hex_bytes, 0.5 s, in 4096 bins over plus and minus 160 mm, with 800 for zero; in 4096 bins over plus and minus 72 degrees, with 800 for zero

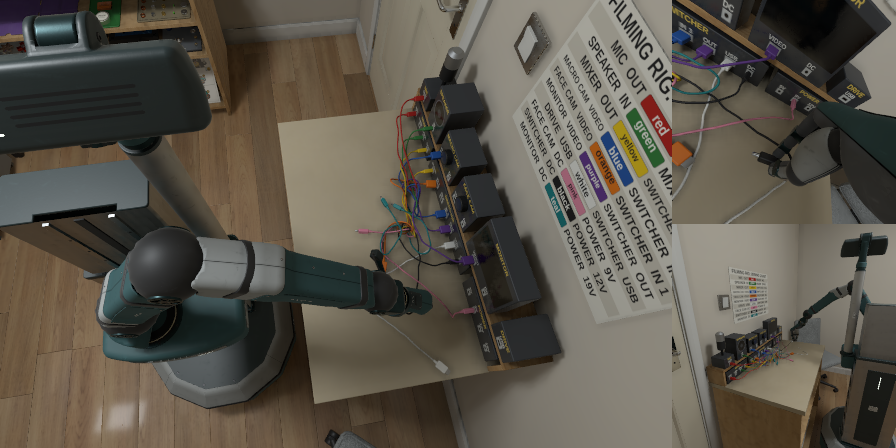R 194 908 174, -10 99 9, 99 10 -9, 0, tips 13 35 125, 17 54 126, 6 45 63. Base. Camera 996, 3 92 38, 100 -4 0

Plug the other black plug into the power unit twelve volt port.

5F68B99D8674AC7AFCFFF81480C801800800800800800800800800800
